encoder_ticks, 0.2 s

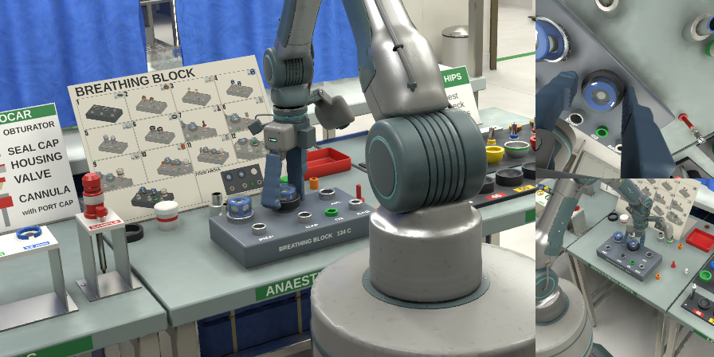R joints 2 35 110 1 36 144, 544 -13 66, -1 1 -100, 55 -83 -1, 68. Torso joints 161. Base. Camera -941 559 673, 89 -31 -34, -35 -93 -6
2066,2444,3295,2055,2459,3692,68,161,0,0,2048

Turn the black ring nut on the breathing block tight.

2050,2454,3276,2053,2465,3385,68,161,0,0,2048
